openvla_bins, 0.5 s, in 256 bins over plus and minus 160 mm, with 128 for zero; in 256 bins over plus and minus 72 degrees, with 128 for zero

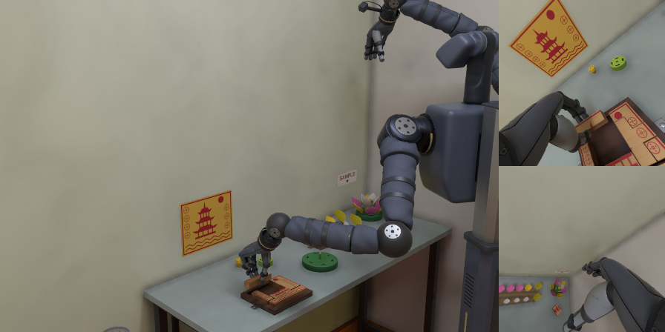R 439 -380 1899, 2 97 26, -20 -25 95, 96, tips 15 -12 123, 21 106 124, 4 106 125, -13 107 122, -28 104 102. L 26 333 1646, 2 97 26, 68 18 -71, 18, tips 15 -29 124, 24 -62 125, 6 -62 126, -10 -42 56, -22 -42 51. Base. Camera 1509, -2 -97 -26

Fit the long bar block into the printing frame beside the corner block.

128 128 128 128 128 128 255 128 128 128 128 128 128 128 128 128 128 128 128 128 128 128 129 136 131 128 128 128 9 128 128 128 128 128 128 128 128 128 128 128 128 128 128 128 128 128 128
